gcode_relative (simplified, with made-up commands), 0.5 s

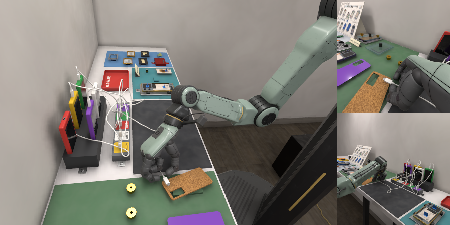R 298 540 6, -43 20 -88, 42 91 0, 8, tips 22 37 129, 24 76 131, 8 52 89, -14 49 79. Base. Camera 108 832 532, 44 -66 -61, -79 -61 9

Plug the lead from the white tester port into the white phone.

G91 G1 X-0.3 Y-1.1 Z-3.7 A0.2 B0.7 C-0.5 S7.3
M100 (thumb) -0.1 2.1 -0.1
M100 (index) 0.4 -2.4 0.0
